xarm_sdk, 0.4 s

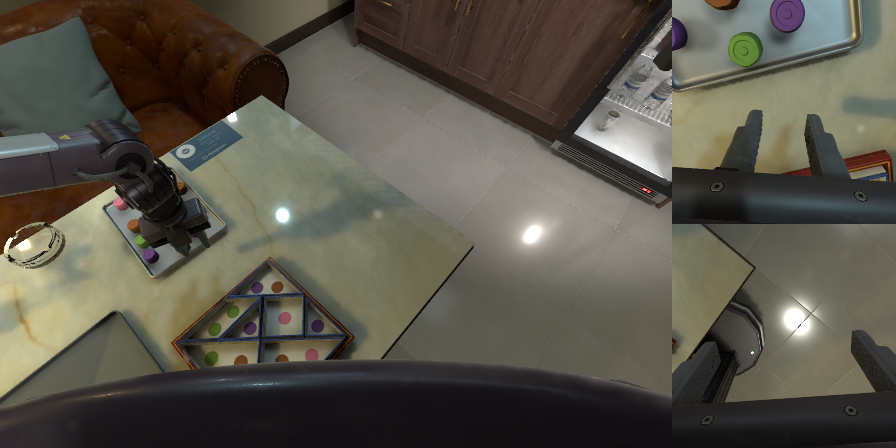R 457 -437 485, 1 0 -100, 0 -100 0, 110. L 448 293 74, 0 -1 -100, 40 -91 1, 35. Base. Camera 123 -1 695, 52 -1 -86, -2 -100 0
right.set_servo_cartesian([456.9, -437.0, 484.6, 179.9, -0.3, 0.1])
right.set_gripper_position(850)
left.set_servo_cartesian([448.4, 293.1, 74.3, 179.5, 0.4, 23.9])
left.set_gripper_position(272)
base.move(0.0, 0.0, 0.0)

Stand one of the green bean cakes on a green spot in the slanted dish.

right.set_servo_cartesian([456.8, -436.9, 484.7, 179.8, -0.3, 0.1])
left.set_servo_cartesian([475.9, 346.4, 67.2, 179.8, 0.2, 20.6])
base.move(-0.1, 0.0, 0.0)
